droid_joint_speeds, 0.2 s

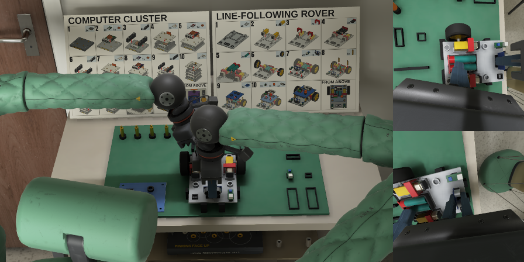R joints 112 44 -101 130 -75 84 -18, 558 -101 60, 0 0 -100, -98 -20 0, 13. L joints 104 33 -96 112 -70 60 -19, 674 -68 73, -3 -47 -88, -100 7 0, 0. Torso joints 468. Camera -556 -355 1190, 75 19 -64, 21 -98 -4

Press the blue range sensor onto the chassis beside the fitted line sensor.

[-0.05, 0.00, -0.03, 0.01, -0.07, -0.03, 0.01, 1.00, 0.00, 0.00, 0.00, 0.00, 0.00, 0.00, 0.00, 1.00, 0.000]
